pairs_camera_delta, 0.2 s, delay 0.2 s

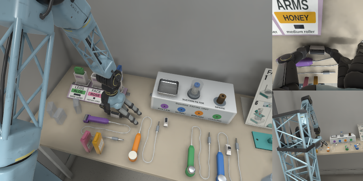R -111 123 963, 1 66 75, 95 22 -21, 49, tips 0 -39 176, 30 124 157, 0 34 178, -30 125 157. Camera 831, -1 -66 -75

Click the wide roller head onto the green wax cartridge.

position x=+1 y=+3 z=+1 rotation rx=-0.3 ry=+0.5 rz=-0.4 grip=-18 thumb thumb_x=+0 thumb_y=+14 thumb_z=-4 index index_x=+0 index_y=-7 index_z=+6 middle middle_x=+0 middle_y=-23 middle_z=-7 ring ring_x=+0 ring_y=-7 ring_z=+6
